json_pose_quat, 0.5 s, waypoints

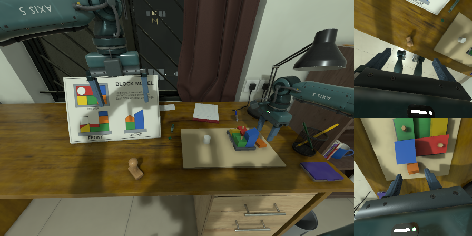R 476 -482 830, 0 1 -100, 100 -8 0, 59. L 493 49 1036, 0 0 -100, 0 -100 0, 110. Base. Camera 116 -19 1209, 81 -18 -56, -22 -98 0
{"right": {"position": [0.476, -0.482, 0.830], "rotation": [0.003, -0.736, -0.677, -0.001], "gripper": 0.059}, "left": {"position": [0.493, 0.049, 1.036], "rotation": [0.000, -1.000, 0.000, 0.000], "gripper": 0.110}, "base": [0.000, 0.000, 0.000]}

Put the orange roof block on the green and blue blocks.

{"right": {"position": [0.475, -0.486, 0.779], "rotation": [0.000, -0.735, -0.678, 0.001]}}
